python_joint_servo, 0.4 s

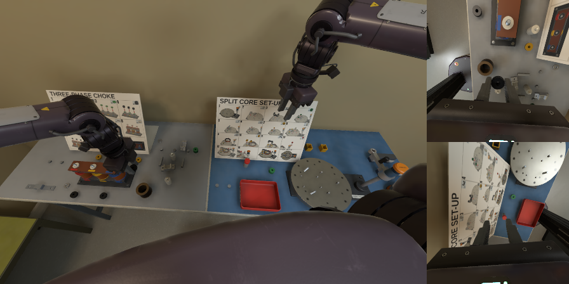R joints 136 61 -133 104 -84 20 36, 455 -356 313, 0 0 -100, -100 0 0, 33. L joints 108 43 -127 108 -64 6 42, 454 215 161, 0 0 -100, 94 -33 0, 27. Torso joints 868. Base. Camera 126 -18 708, 55 -14 -82, -24 -97 0
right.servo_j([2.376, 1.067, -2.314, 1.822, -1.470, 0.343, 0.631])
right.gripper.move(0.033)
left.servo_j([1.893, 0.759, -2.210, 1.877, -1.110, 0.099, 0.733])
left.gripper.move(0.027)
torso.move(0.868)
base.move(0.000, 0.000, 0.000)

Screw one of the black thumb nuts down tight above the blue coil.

right.servo_j([2.375, 1.067, -2.315, 1.822, -1.468, 0.341, 0.631])
left.servo_j([1.899, 0.860, -2.206, 1.669, -1.170, 0.170, 0.465])
left.gripper.move(0.017)
torso.move(0.869)
